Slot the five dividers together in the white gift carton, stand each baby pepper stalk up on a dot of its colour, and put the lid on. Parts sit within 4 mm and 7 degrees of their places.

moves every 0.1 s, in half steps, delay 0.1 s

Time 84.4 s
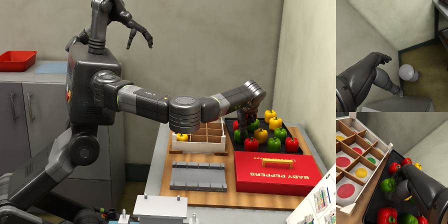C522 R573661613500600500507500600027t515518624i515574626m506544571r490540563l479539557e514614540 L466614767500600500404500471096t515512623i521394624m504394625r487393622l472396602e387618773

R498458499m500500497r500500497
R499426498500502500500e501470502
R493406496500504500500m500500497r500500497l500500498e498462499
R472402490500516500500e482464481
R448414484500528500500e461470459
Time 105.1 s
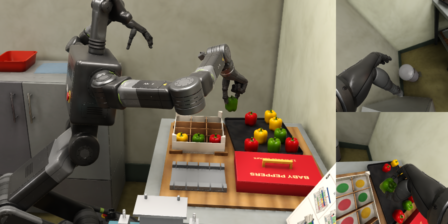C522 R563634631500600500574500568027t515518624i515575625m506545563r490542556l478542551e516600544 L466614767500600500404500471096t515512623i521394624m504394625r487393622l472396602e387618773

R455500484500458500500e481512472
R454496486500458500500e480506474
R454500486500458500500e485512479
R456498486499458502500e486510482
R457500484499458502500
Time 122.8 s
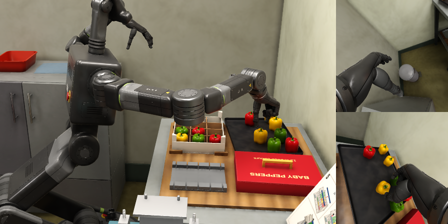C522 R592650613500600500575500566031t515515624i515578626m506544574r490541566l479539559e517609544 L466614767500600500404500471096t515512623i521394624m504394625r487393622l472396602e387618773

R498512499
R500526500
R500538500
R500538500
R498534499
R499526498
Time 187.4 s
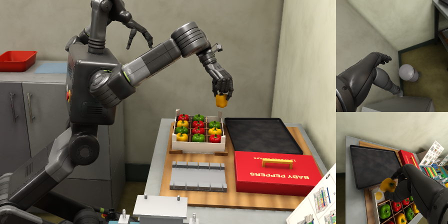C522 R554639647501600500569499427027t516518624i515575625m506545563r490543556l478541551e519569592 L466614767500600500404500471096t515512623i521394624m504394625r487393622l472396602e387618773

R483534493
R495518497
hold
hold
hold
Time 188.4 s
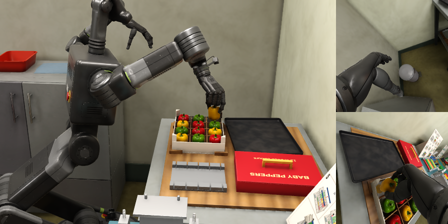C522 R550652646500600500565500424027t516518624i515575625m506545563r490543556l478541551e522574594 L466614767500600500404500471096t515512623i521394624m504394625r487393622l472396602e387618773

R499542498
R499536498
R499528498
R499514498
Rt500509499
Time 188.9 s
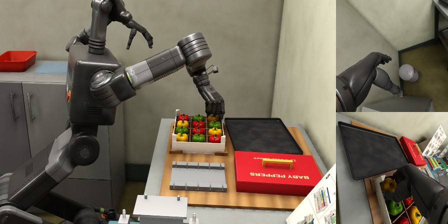C522 R550661646500600500565500424027t516518624i515575625m506545563r490543556l478541551e524578596 L467614767500600500404500471096t515512623i521394624m504394625r487393622l472396602e387618773

hold
hold
R501498498t500505500i500496500
R501500498t501500500i500500501e497494503
Rt500499500i500501500
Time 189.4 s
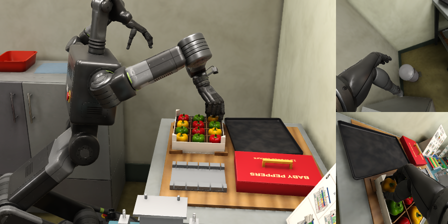C522 R550661646500600500565500424028t515518625i515576626m506545563r490543556l478541551e524578596 L466614767500600500404500471096t515512623i521394624m504394625r487393622l472396602e387618773

Rt500498500i500501500
Rt500498500i500502500
Rt500498500i500502500
hold
R499496498t500497500
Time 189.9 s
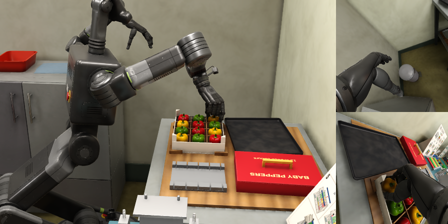C522 R550661646500600500565500424031t516516625i515578626m506545563r490543556l478541551e524578596 L466614767500600500404500471096t515512623i521394624m504394625r487393622l472396602e387618773

R499480498
R499458496
R503430488500494500500m500499502r500499501l500499501
R508414477500486500500t499500500m500499505r500499502l500499504
R515424460500474500500t499501500m500498507r500498506l500499503
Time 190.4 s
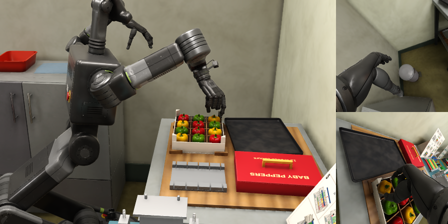C522 R551649645500600500568500427033t516513625i515579626m506544565r490542557l478541552e521572591 L466614767500600500404500471096t515512623i521394624m504394625r487393622l472396602e387618773

R521448445498464501500m500499507r500499504l501499506e479474422
R525474438498458501500m500500506r500499507e481486416
R527486439498458501500l501499504
R527494439498458501500m500501503r500499503l500500502
R527496439496458501500r500500502l500500501
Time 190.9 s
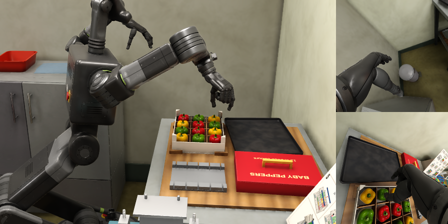C522 R557642631499600497589500453032t515514625i515579626m506544573r490540565l479539559e517570570 L466614767500600500404500471096t515512623i521394624m504394625r487393622l472396602e386618773

R525498438496458499500m500500501
R525498438498458499500e482544406
R525498438498458499500e478550405
R525500436498458501500
R525500438496458499500
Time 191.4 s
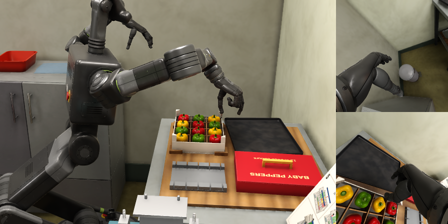C522 R563642616500600495599499488032t515514625i515579626m506544574r490541566l479539559e511579548 L466614767500600500404500471096t515512623i521394624m504394625r487393622l472396602e386618773

R527498439496456499500
R525498438496458499500e465556431
R525498438498458499500
R525500438498458499500
R527498439497456497500
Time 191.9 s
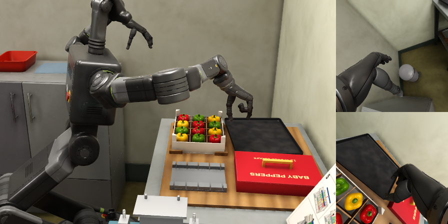C522 R570642601503600493597499524032t515514625i515579626m506544574r490541566l479539559e502592531 L466614767500600500404500471096t515512623i521394624m504394625r487393622l472396602e386618773

R527498439497458497500
R525498438497458497500
R524500440498458499500
R525500438496456499500
R527498439497456497500
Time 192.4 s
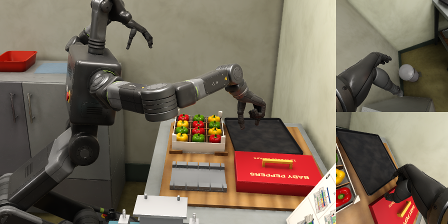C522 R576642585507599492582499557032t515514625i515579626m506544574r490541566l479539559e495599524 L466614767500600500404500471096t515512623i521394624m504394625r487393622l472396602e386618773

R527498439497456495500
R524500440499458498500
R524500440499458498500e503500503
R524498440497456497500
R526498441497456495500
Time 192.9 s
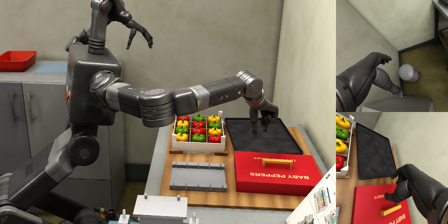C522 R583642570512599494556498583032t515514625i515579626m506544574r490541566l479539559e495601523 L466614767500600500404500471096t515512623i521394624m504394625r487393622l472396602e386618773

R524500440499456498500
R525502438499458498500
R527506439497458497500
R526510441497460495500
R522518448499464496500
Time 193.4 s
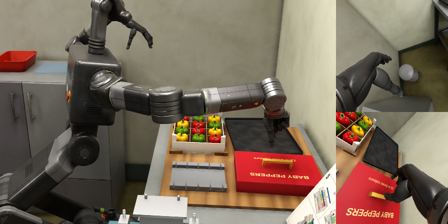C522 R589643556516599498523498597032t515514625i515579626m506544574r490541566l479539559e503601530 L466614767500600500404500471096t515512623i521394624m504394625r487393622l472396602e386618773

R518526457499470498500
R510530472499480498500
R506528487500490500500
R499516496
hold
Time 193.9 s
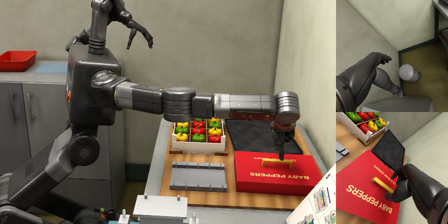C522 R592650550517599501508497600032t515514625i515579626m506544574r490541566l479539559e511604536 L467614767500600500404500471096t515512623i521394624m504394625r487393622l472396602e386618773

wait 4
R500498500
hold
R499498502
hold
hold
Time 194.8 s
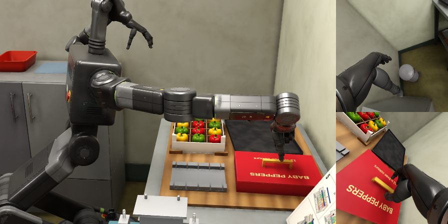C522 R592650550517599501508498600032t515514625i515579626m506544574r490541566l479539559e511604536 L466614767500600500404500471096t515512623i521394624m504394625r487393622l472396602e386618773

hold
Ri500502500m500500501
Rt500494501i502508501m499501511
Rt500485501i505518501m498512533
Rt500478499i506519500m499541547
Rt500480497i506516498m501554538
Ri505511498m502550518
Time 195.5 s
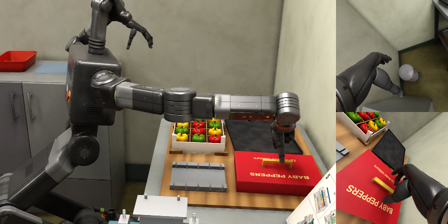C522 R592650550517599501508498600080t515494624i521599626m505577623r490541566l479539559e511604536 L466614767500600500404500471096t515512623i521394624m504394625r487393622l472396602e386618773

Rm502528502
Rm500512499
hold
R500500500t500510502i500492501m500495500
R497506503t500516502i500487501m500489500
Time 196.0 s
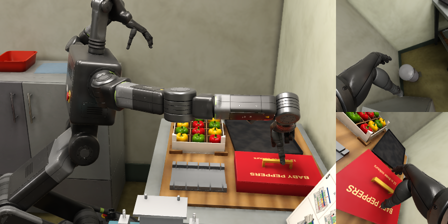C522 R592650550517599501508498600096t515490623i524604625m506605625r490541566l479539559e511604536 L466614767500600500404500471096t515512623i521394624m504394625r487393622l472396602e386618773

R497512505t500517501i500485501m500487500
R495516503499498498500t500512500i500488500m500488500e494498492
R498516501t500511500i500488500m500488500
R498516501t500513500i500488500m500488500
R499516502t500515500i500488500m500488500
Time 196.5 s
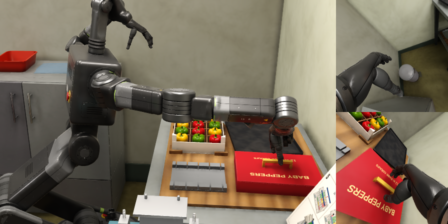C522 R591654550518598500507498600056t515512625i524582625m506585625r490541566l479539559e509605535 L466614767500600500404500471096t515512623i521394624m504394625r487393622l472396602e386618773

R500514500i500488500m500488500
R500512500t500509500i500488500m500488500
Rt500504500i500495500m500489500
Ri500495500m500495500
R498498499t500503500m500496500
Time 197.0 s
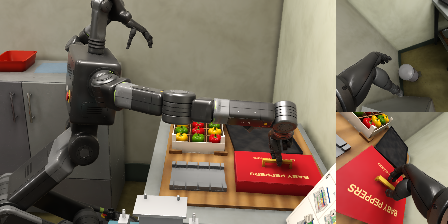C522 R592657550518598500507498600028t515525624i524568625m506568625r490541566l479539559e510606535 L466614767500600500404500471096t515512623i521394624m504394625r487393622l472396602e386618773

Rt501505499i500496499m500499499r500500499
Rt500501500i500498500m500499500r500499500
Rt500504500i500495500m500496500
hold
R500500500t500504500i500495500m500496500
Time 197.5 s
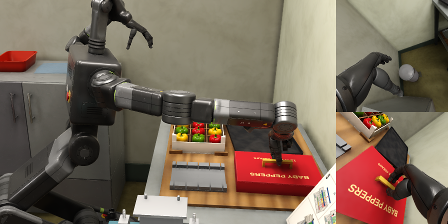C522 R591657550518598500507498600019t515530624i524562625m506564625r490540566l479539559e510606535 L466614767500600500404500471096t515512623i521394624m504394625r487393622l472396602e386618773

Rt500504500i500495500m500496500
Rt500504500i500495500m500496500r500501500
R498498501t500504500i500495500m500496500
Rt500499500i500499500m500495500
hold
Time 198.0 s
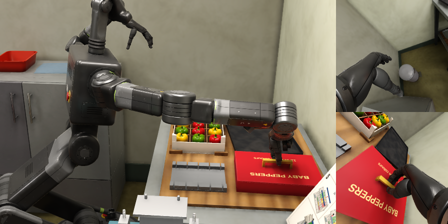C522 R591657550518598501507498600011t515532625i524558626m506558625r490540566l479539559e509606535 L466614767500600500404500471096t515512623i521394624m504394625r487393622l472396602e386618773

Rm500495500
Rt501509498i499495499m500498499
Rt502520494i498490497m500495497r500500497l500500498
Rt503529489i497487495m499491494
Rt503528489i497486494m499489494l501500497
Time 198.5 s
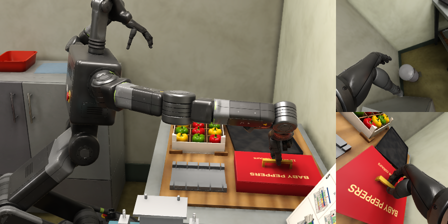C522 R591657550518598500507498600008t515533624i524557626m506556625r490541564l478539558e509606535 L466614767500600500404500471096t515512623i521394624m504394625r487393622l472396602e386618773

Rr500500498l503497499
hold
hold
Rl501498502
hold
hold
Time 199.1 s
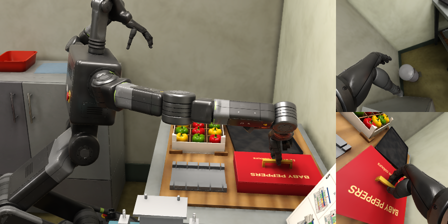C522 R591657550518598501507498600008t515534624i524556626m506556625r491540562l481535558e509606535 L466614767500600500404500471096t515512623i521394624m504394625r487393622l472396602e386618773

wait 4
R500480500
R500458500
R500428500
R498408501500502500500
R492390508500506500500
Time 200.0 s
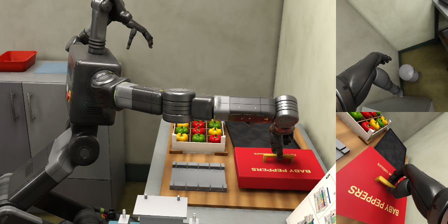C522 R592648550518598501507498600008t515534624i524556626m506556625r491540562l481535558e510602536 L467614767500600500404500471096t515512623i521394624m504394625r487393622l472396602e386618773

R485388517500510500500e483452495
R472406534500520500500
R457428553500530500500
R448454565500538500500
R445470568502540501500
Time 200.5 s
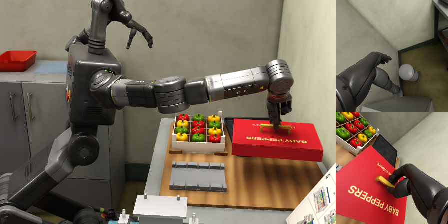C522 R585626558518598497523499597008t515534624i524556626m506556625r491540562l481535558e499596528 L467614767500600500404500471096t515512623i521394624m504394625r487393622l472396602e387618773

R444486570502540501500
R446494570502540501500
R446498570502540501500
R446498572502542501500e475502485
R444498570502542501500
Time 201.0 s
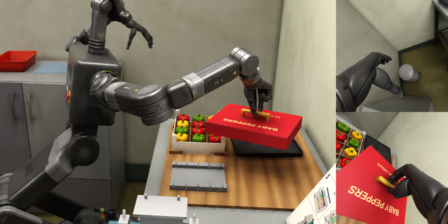C522 R572623575516598492555498584008t515534624i524556626m506556625r491540562l481535558e490599520 L466614767500600500404500471096t515512623i521394624m504394625r487393622l472396602e387618773

R446498570502540501500
R446500570501540502500
R447498569501540502500
R447498569500542500500
R447498569500542500500
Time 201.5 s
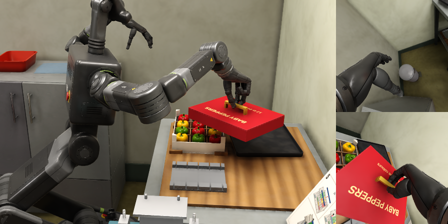C522 R559623592512598487580498560008t515534624i524556626m506556625r491540562l481535558e491595522 L466614767500600500404500471096t515512623i521394624m504394625r487393622l472396602e386618773

R446498570502542501500
R448500569501542502500
R448500569501542502500
R449502567499540502500
R449504567500540500500
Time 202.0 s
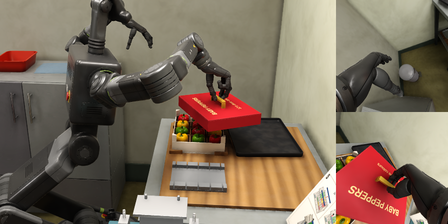C522 R546623609507598484596498528008t515534624i524556626m506556625r491540562l481535558e500580535 L466614767500600500404500471096t515512623i521394624m504394625r487393622l472396602e386618773

R450508565500540500500
R454514556502536501500
R463518546502528501500
R476522529502520501500
R488524515
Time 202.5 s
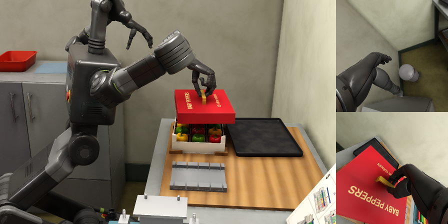C522 R534626624503598483600497500008t515534624i524556626m506556625r491540562l481535558e508569554 L466614767500600500404500471096t515512623i521394624m504394625r487393622l472396602e386618773

R495518503499504502500
hold
hold
hold
R499510496502504499500e498496501
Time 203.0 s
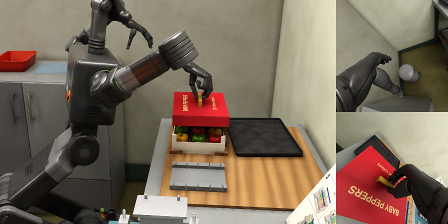C522 R533629625501598482600498497008t515534624i524556626m506556625r491540562l481535558e509569556 L466614767500600500404500471096t515512623i521394624m504394625r487393622l472396602e386618773

R500522494502508499500
R500534492
R501538496
R501540496
R501536498
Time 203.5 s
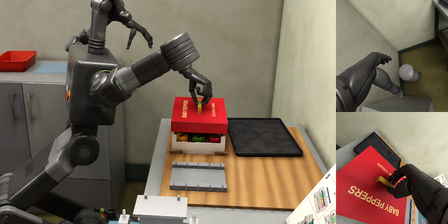C522 R533636624501599483600498493008t515534624i524556626m506556625r491540562l481535558e511570557 L466614767500600500404500471096t515512623i521394624m504394625r487393622l472396602e386618773

R501532498
R499532498
R499530498
R499528498
R501522498
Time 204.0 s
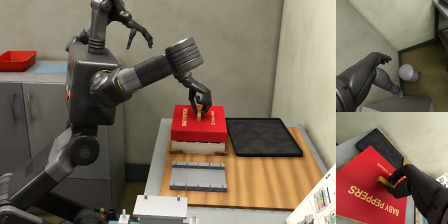C522 R533645624501599483600497493008t515534624i524556626m506556625r491540562l481535558e515574559 L466614767500600500404500471096t515512623i521394624m504394625r487393622l472396602e386618773

R501520498
R501512498
hold
hold
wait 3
R501498496
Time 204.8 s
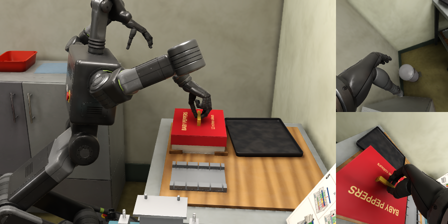C522 R533648624501599483600498493008t515534624i524556626m506556625r491540562l481535558e516575559 L466614767500600500404500471096t515512623i521394624m504394625r487393622l472396602e386618773

Re496494499
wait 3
R501500498t502514496i499493498m500494498
Rt499500500i500499500m500499500
Rt500499500i500501500m500501500
R501500496t500499500i499502500m500502500
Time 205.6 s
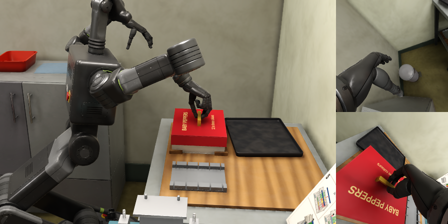C522 R533648624501599483600498493010t514532625i524557626m506557625r491540562l481535558e515575559 L466614767500600500404500471096t515512623i521394624m504394625r487393622l472396602e386618773

Rt500499499i500502499m500502499
Rt500498500i500503500m500503500
Rt501492500i500510500m500508500r500500501l499501500
R499496498t501488500i500514500m500514500r500500502l499502502
R499480498i500513500m500513500l499502501
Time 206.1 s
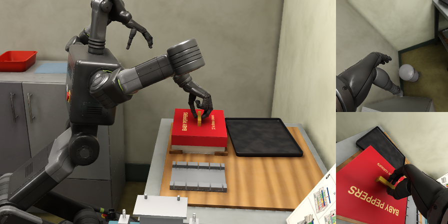C522 R533648624501599483600498493022t515527625i524564626m506563625r491540563l480535558e515575559 L466614767500600500404500471096t515512623i521394624m504394625r487393622l472396602e386618773

R499458498r499500502l500502501
R500430494t500498500i500503500r499500502
R498410483l500501500
R493406457r500500501l500501500e449480441
R489420431e441498420
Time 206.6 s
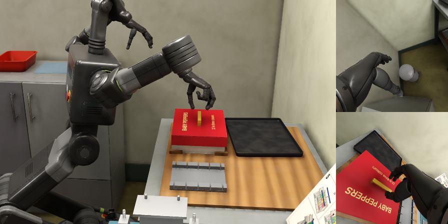C522 R533634622501599483600497493041t515519624i524574626m506574625r490540566l479538560e508570552 L466614767500600500404500471096t515512623i521394624m504394625r487393622l472396602e386618773

R487446418l500501500e444518415
R488468422e455534422
R491482440e465530443
R494490459
R497496481
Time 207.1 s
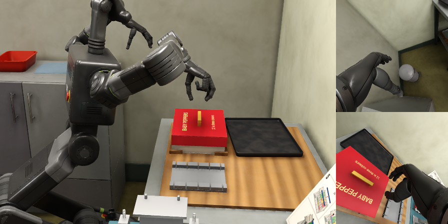C522 R530624605501599484600497493041t515519624i524574626m506574625r490540566l479539560e497576535 L466614767500600500404500471096t515512623i521394624m504394625r487393622l472396602e386618773

R500498494
hold
hold
hold
hold
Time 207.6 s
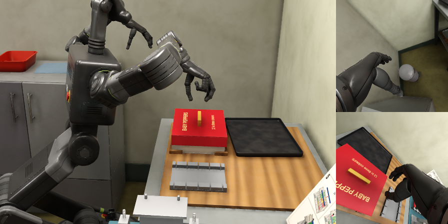C522 R530623604501599483600497493041t515519624i524574626m506574625r490540566l479539560e497577534 L466614767500600500404500471096t515512623i521394624m504394625r487393622l472396602e386618773

hold
hold
hold
hold
hold
